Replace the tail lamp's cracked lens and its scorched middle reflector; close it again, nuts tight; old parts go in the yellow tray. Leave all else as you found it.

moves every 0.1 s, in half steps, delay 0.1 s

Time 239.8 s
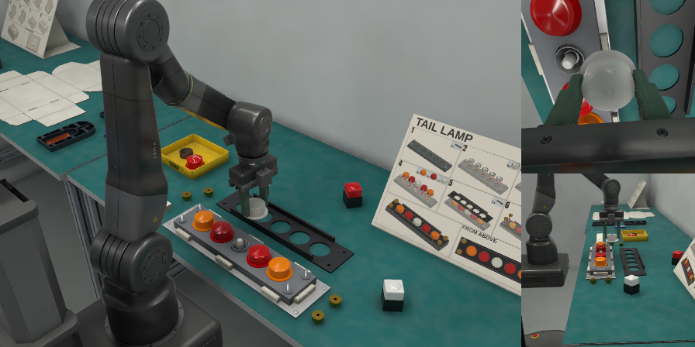C533 R492697504501600500572500570049e447570463

R459524457
R477524475500496500500
R492518492
R498508499
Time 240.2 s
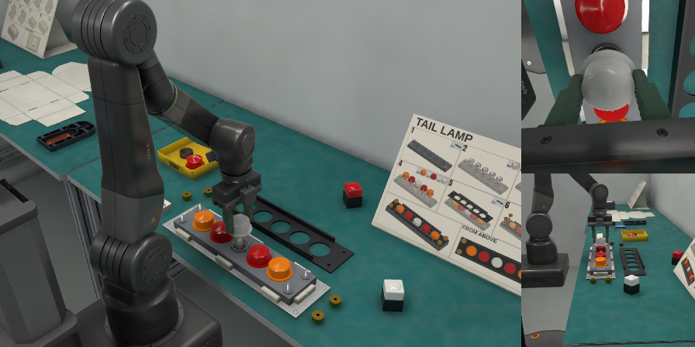C533 R485702496500600500569500572049e443569458

R500502500
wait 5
R501500502
hold
hold
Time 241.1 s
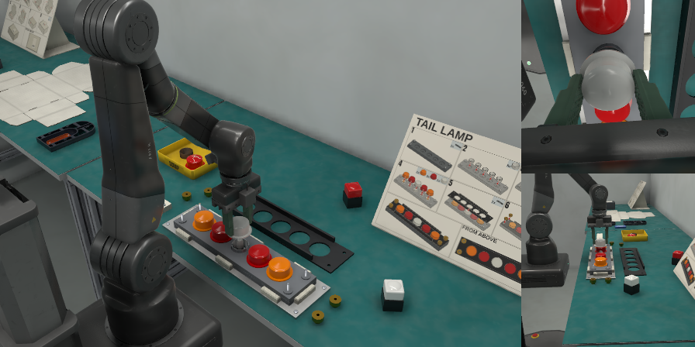C533 R485702496500600500569500572049e444569459

hold
R499522498
R500542500
R500552500
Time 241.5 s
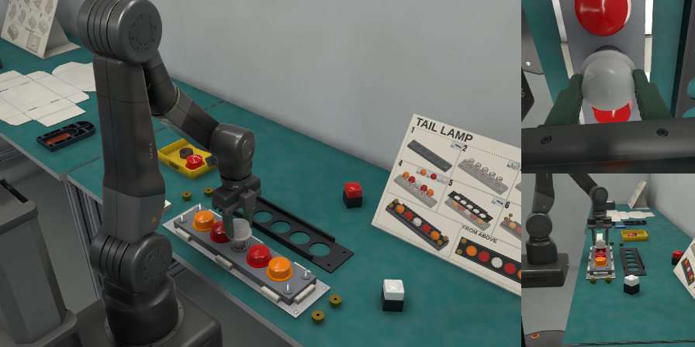C533 R485706496500600500569500572049e445570461

R500550500
R500536500
R500520500500500500514
hold
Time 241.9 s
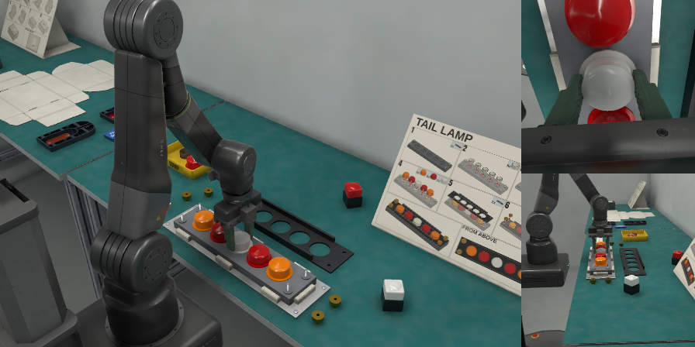C533 R485715496500600500569500572049e452573473

R499502498
hold
hold
hold
R500486500
